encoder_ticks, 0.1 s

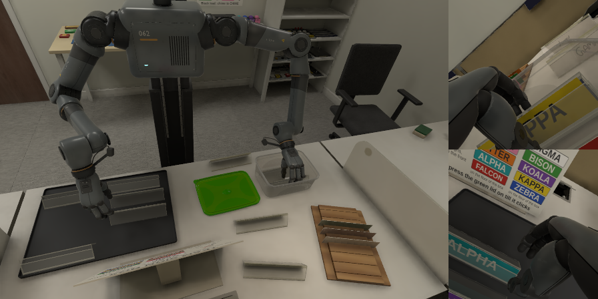R joints 2 40 -24 111 32 -67 35, 501 -228 92, -21 17 -96, 98 5 -21, 42, tips 17 18 124, 26 76 124, 6 77 124, -13 41 66. L joints 17 87 -82 88 -74 -37 173, 444 472 48, 40 5 -91, -91 -10 -40, 51, tips 16 8 123, 25 -60 122, 6 -59 122, -14 -59 119. Torso joints 730. Base. Camera 1032 29 814, -71 18 -68, 18 98 7
2075,2503,1772,3311,2411,1283,2446,42,17,18,124,26,76,124,6,77,124,-13,41,66,2238,3042,1120,3045,1206,1627,4011,51,16,8,123,25,-60,122,6,-59,122,-14,-59,119,730,0,0,2048

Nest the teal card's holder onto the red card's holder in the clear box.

2074,2503,1772,3312,2411,1284,2446,43,17,17,124,26,77,124,6,77,124,-13,41,67,2235,3097,1131,3107,1226,1632,3996,49,16,8,123,25,-57,122,6,-58,122,-14,-59,120,730,0,0,2048
